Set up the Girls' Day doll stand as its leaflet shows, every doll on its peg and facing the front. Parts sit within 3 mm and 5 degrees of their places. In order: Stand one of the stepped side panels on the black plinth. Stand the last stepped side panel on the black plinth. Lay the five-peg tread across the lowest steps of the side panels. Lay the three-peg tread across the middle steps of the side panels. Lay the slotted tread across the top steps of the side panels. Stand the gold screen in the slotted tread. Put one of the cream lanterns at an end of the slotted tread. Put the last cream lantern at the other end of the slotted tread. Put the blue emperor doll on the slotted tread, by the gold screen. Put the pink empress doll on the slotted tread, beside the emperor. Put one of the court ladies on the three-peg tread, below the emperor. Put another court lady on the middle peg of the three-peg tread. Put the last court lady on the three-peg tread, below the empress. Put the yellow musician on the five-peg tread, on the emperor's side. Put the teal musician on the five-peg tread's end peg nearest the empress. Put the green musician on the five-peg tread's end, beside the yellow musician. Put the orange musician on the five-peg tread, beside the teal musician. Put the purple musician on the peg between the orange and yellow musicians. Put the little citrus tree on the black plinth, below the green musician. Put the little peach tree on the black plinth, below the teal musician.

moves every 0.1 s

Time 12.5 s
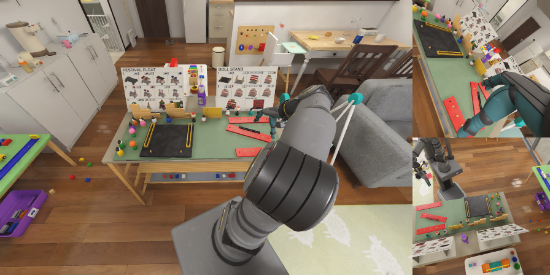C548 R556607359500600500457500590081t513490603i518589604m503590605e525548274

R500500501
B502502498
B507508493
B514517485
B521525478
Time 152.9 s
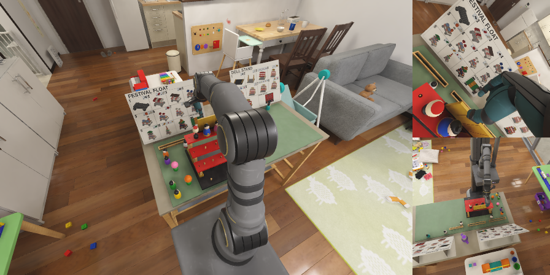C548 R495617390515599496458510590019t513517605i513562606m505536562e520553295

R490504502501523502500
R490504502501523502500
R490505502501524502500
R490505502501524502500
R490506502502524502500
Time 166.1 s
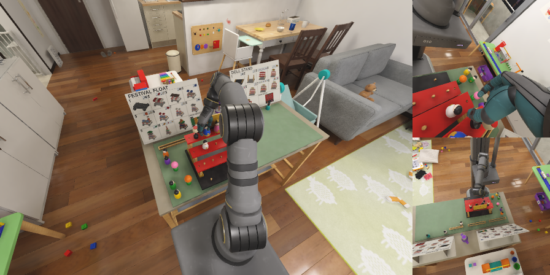C548 R502626369501600504433504425017t513519604i513560606m505537560e522562312

Rm500499503
hold
Rm500500501
hold
B500495500
B500487500
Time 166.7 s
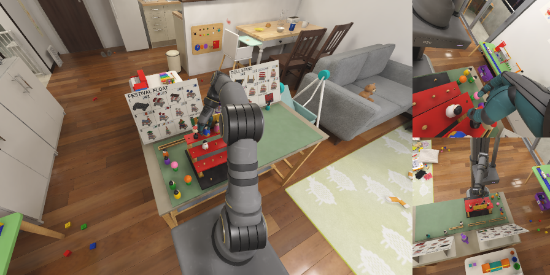C548 R503625369501600504433504425017t513519604i513560606m505536562e523562313

B500478500
R502500501 B500469500
B500460501
B500453501
B500447500
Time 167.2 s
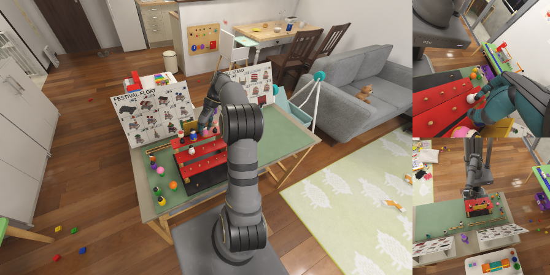C548 R504623371501600504434504425017t513519604i513560606m505536562e522560314

B500441500
B500436501
B500433501
B500431501
B500430500
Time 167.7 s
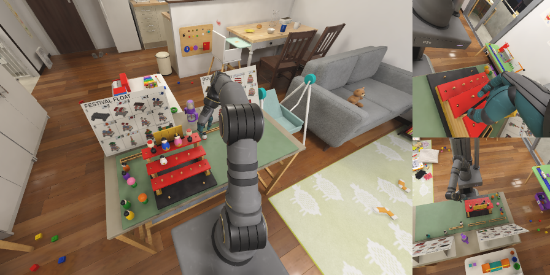C548 R504626373501600504433503426017t513519604i513560606m505536562e521563315

B500430500
B500431501
B500434501
B500438501
B500444500
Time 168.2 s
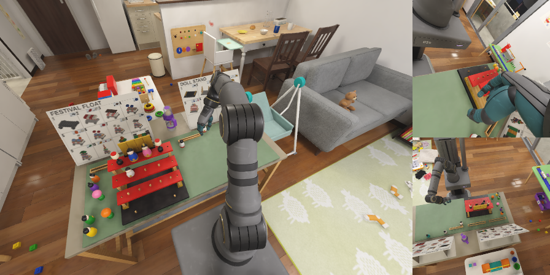C548 R500622372501600503434503425017t513519604i513560606m505536562e518558315

B500450500
B500457500
B500464501
B500473501
B500482500
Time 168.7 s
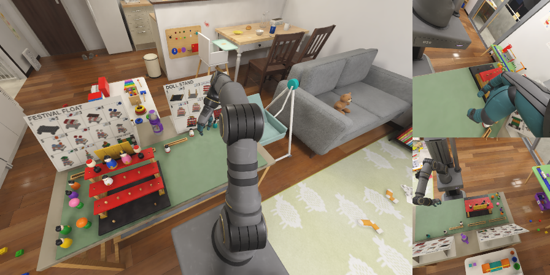C548 R496620374501600503434503425017t513519604i513560606m505536562e516557317

B500492500
hold
hold
hold
hold
hold
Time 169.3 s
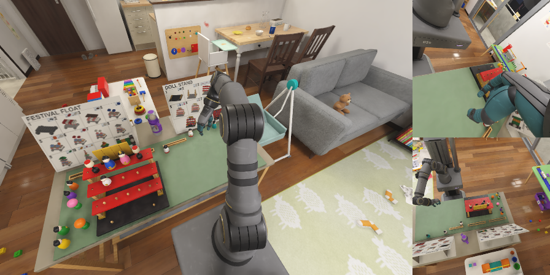C548 R496620374501600504434503425017t513519604i513560606m505536562e516557317

hold
R499496500500501500500t500498501i500502500
R498493501500503500500
R496492501500506500500t500499500
R494493502500510500500
R490495503501514499500
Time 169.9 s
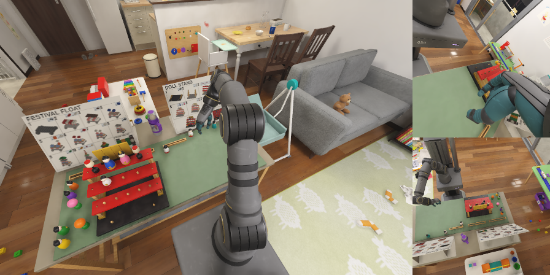C548 R495618374502600503429504430019t513517605i513562606m505536562e516556316

R487497504501518499500
R485500504501521499500
R484502504500522499500
R484503504500523499500
R484504505501523499500
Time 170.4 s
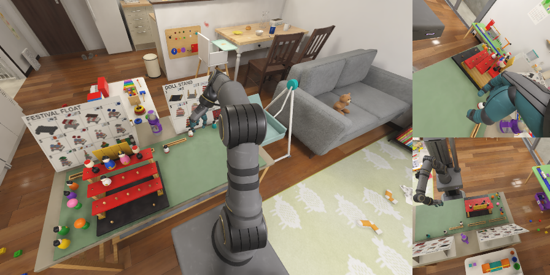C548 R488618376505600503411506455019t513517604i513562606m505536562e515554313

R484505504501523499500
R485506505501522499500
R485506505500523499500
R484507505500523499500
R484507505500523499500
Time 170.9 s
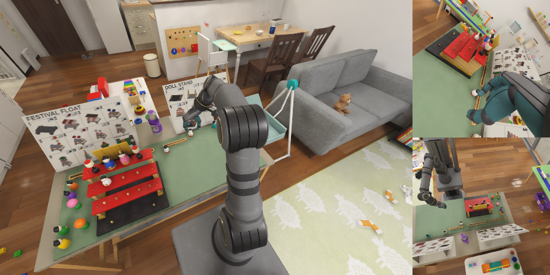C548 R481621378508600502401508490019t513517604i513562606m505536562e514551308

R484508504500522499500
R485508504500522499500
R484508504500523499500
R484509505500523498500
R484509505500523498500
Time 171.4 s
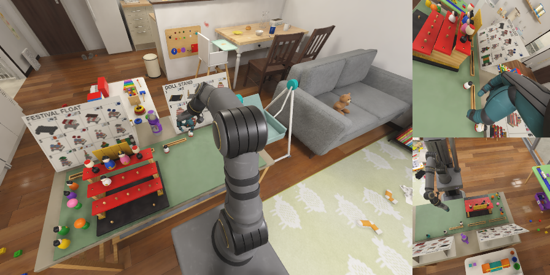C548 R474625379510599498404510525019t513517604i513562606m505536562e512550305

R484509505500522499500
R485509505500522499500
R485510505499523499500
R485511505499523499500
R484511505499523499500
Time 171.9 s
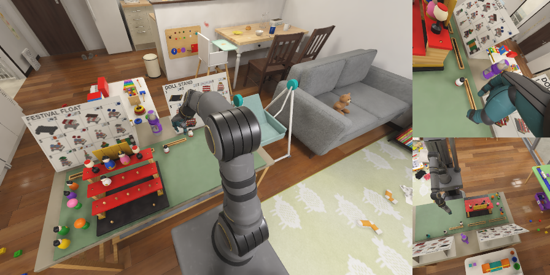C548 R467629381511599493419513557019t513517604i513562606m505536562e508550304

R484510505499523499500
R484511505499523499500
R485511505499523500500
R485511505500523500500
R485512505499523499500
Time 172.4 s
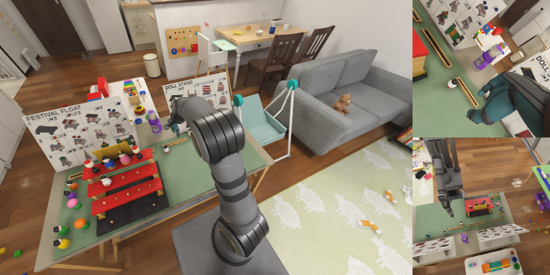C548 R460634383509599488444515581019t513517604i513562606m505536562e501552304

R484512505499523499500
R485513505499523500500
R485513505499523500500
R485514505499523500500
R485515505499523500500e468519498
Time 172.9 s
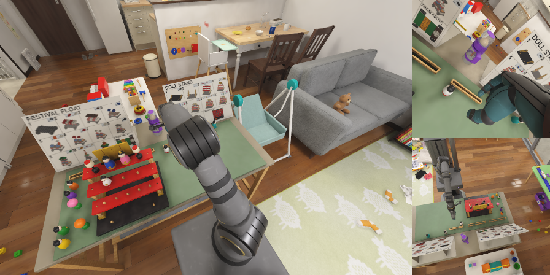C548 R453640385504599483476517596019t513517604i513562606m505536562e490557304

R485515505499523500500
R485515504499523500500
R485516504499522500500
R485518504499522500500
R486519504499521501500
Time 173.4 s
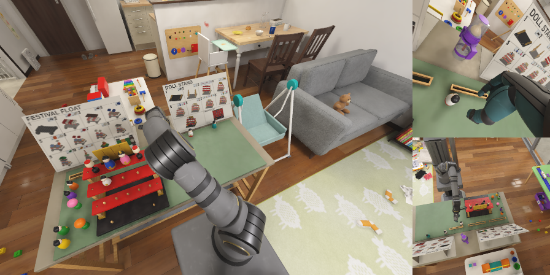C548 R445648387498598481511519598019t513517604i513562606m505536562e477567304

R488519504499519501500
R490518503499516501500
R493518503499512500500
R495517502499509500500
R498512501
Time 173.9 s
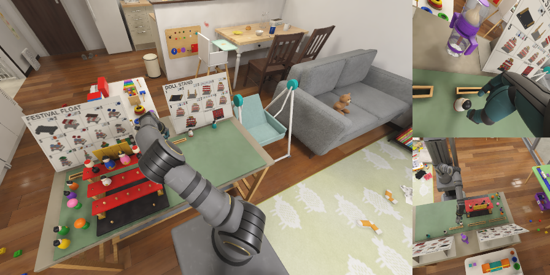C548 R441655388494598481532520592019t513517604i513562606m505536562e471577306

hold
hold
hold
R501508500
R501517500500501501500
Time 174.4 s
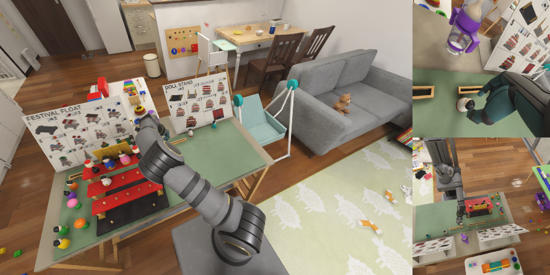C548 R441659388493598480535521591019t513517604i513562606m505536562e470579307

R501521500
R501519500
R501511501
hold
R501501501
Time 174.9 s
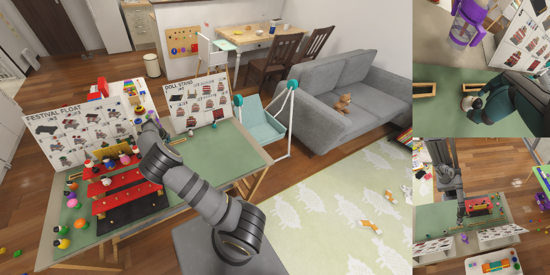C548 R441665388492598480535521591019t513517604i513562606m505536562e469582308

Rt500503500i500496500
Rt500505500i500494500
Ri500494500
Rt500504500i500494500
Rt500504500i500494500
Ri500494500
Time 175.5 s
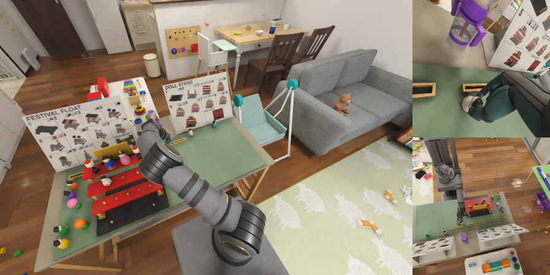C548 R441665388492598481535521591011t513522604i513555606m505536562e469582308

Rt500502500i500496499
Rt500506498i501493497m500500498
Rt500507498m500500497
Rt500510498i501492498
Rm500500497
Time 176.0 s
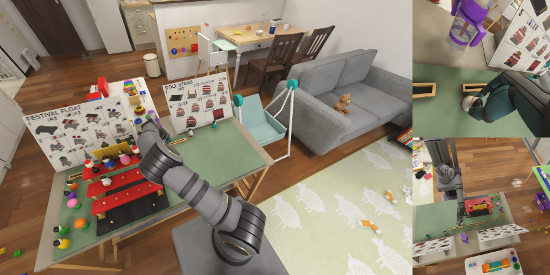C548 R441665388492598481535521591009t513523604i513553605m505536560e469582308

Rt501509498m500500497
Rt501508498i501491498
Rm500500497
R501498500
R501490499
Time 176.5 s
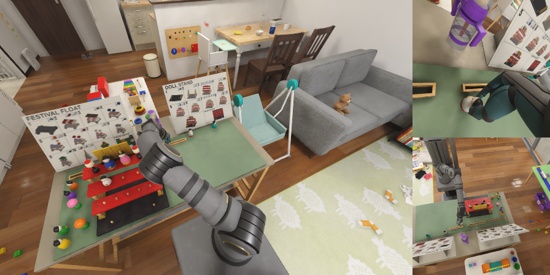C548 R441665388492598481535521591009t513523605i513553606m505537556e469582308

R501479498m500501498
R500464497500498500500
R498453495500495500500
R496446492500489500500
R493444489500483500500
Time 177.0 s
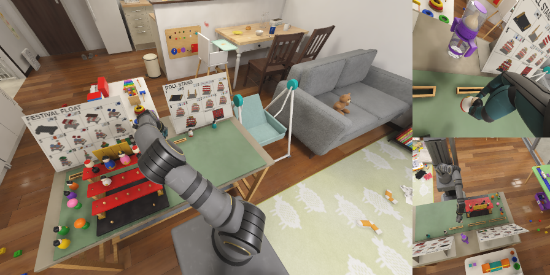C548 R440650386493598480530521593010t513523605i513553606m505538554e472573304

R492447486500479500500
R491454485500478499500
R491460484500477499500
R491466485499477500500
R491469485499477500500
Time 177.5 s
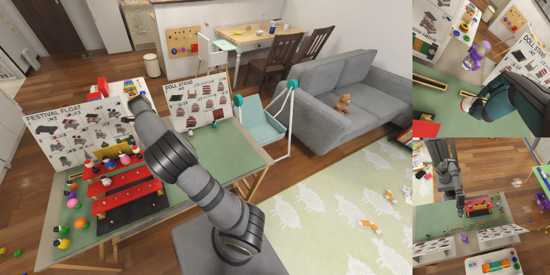C548 R436629380501598479497521598010t513523605i513553606m505538554e481561299

R491472485500477500500
R490474484500477500500
R490476484500477500500
R491478485499478500500
R491479485499478500500
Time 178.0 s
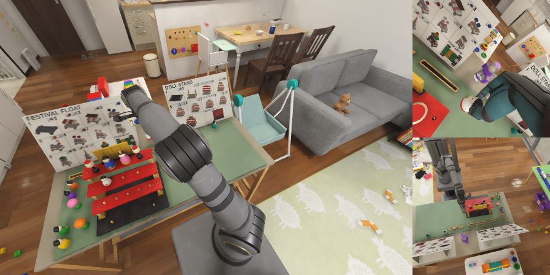C548 R432618373508598481463521591010t513523605i513553606m505538554e487556297

R491481485499477500500
R490482484500477501500
R491484484500477501500
R491485484500477500500
R491485485500477500500
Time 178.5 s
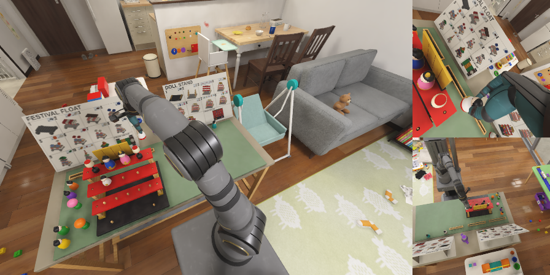C548 R428611366514598484436521574010t513523605i513553606m505538554e492553297

R491486485499477500500
R491488484499477500500
R491489484499477500500
R490490484500477500500
R491491485500477500500
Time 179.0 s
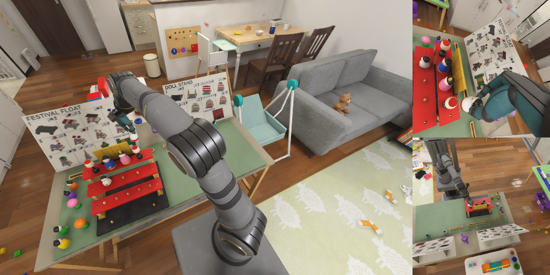C548 R423605359519598490414521546010t513523605i513553606m505538554e493553298

R491493484500477500500
R491494484500477500500
R491495484500477500500
R491496484499478500500
R491497485499478500500
